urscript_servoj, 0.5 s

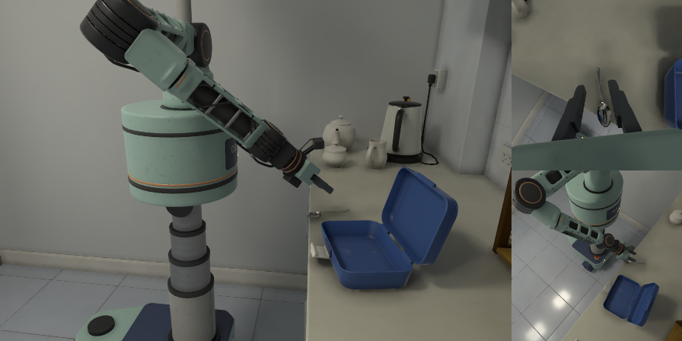R joints 93 81 49 126 -4 -4 78, 444 -172 76, 66 41 -63, 53 -85 0, 33. Torso joints 311. Camera 391 -1099 431, -14 94 -32, 99 14 0
servoj([1.6192, 1.4179, 0.8478, 2.1952, -0.0761, -0.0628, 1.3634])
rq_move(151)
set_torso([0.311])

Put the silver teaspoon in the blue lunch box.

servoj([1.5722, 1.5570, 0.7997, 2.0891, -0.1098, -0.0854, 1.3139])
rq_move(179)
